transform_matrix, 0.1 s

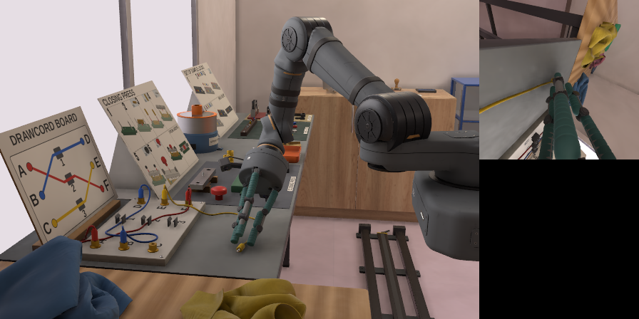R 489 1 28, 13 79 -59, -81 43 40, 25. Base. Camera 296 1024 457, 18 -95 -25, -98 -19 0
matrix: -0.576 -0.807 0.131 0.489 -0.427 0.434 0.793 0.001 -0.697 0.401 -0.595 0.028; gripper: 0.025
base: 0.000 0.000 0.000

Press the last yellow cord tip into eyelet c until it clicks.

matrix: -0.576 -0.807 0.132 0.489 -0.428 0.435 0.792 0.005 -0.697 0.400 -0.596 0.021
